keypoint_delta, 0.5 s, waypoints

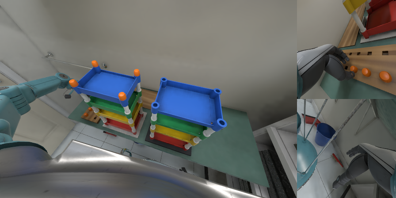R 239 858 -40, 5 100 3, -14 -2 99, 96, tips 15 -12 123, 21 106 124, 4 106 125. L -384 574 455, 4 100 2, -89 5 -46, 40, tips 15 -19 124, 21 -74 126, 4 -74 125. Base. Head 14 53. Camera 1458, 0 80 60, 100 0 0

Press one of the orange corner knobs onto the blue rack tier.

R500500499t500500500i500500500 L498528498523499512477501488t500486501i500513500m500513500 B500500500 E500500
